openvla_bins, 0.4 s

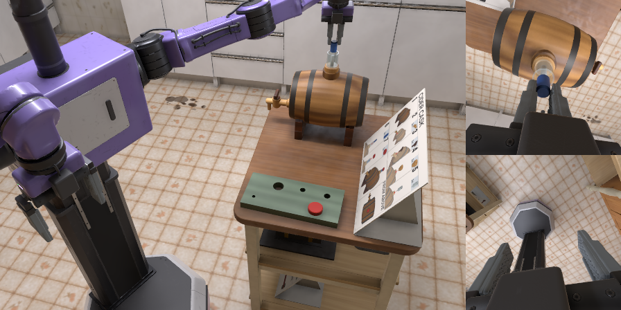R -273 99 747, 7 73 68, -67 54 -51, 94. L 332 -377 1437, 7 73 68, -98 -6 17, 20. Base. Camera 1098, -7 -73 -68

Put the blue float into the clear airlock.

128 128 128 128 128 128 255 129 138 137 127 129 127 0 128 128 128
